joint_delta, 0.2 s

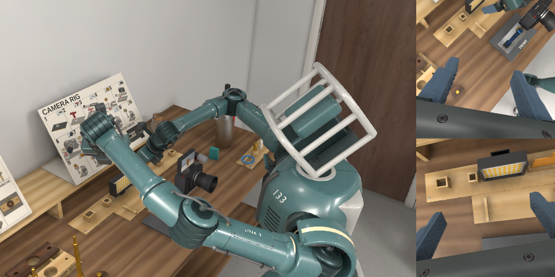R joints 100 58 -101 106 -119 76 79, 554 -318 207, 52 -21 -83, -43 -90 -4, 105. L joints 114 10 -88 46 -49 85 -46, 562 -28 442, 2 -61 -80, -100 -2 -1, 66. Torso joints 335. Base. Camera 308 925 1120, 0 -85 -53, -100 -4 5

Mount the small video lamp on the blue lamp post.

R464468500349556452395505 L500500500500500500500500
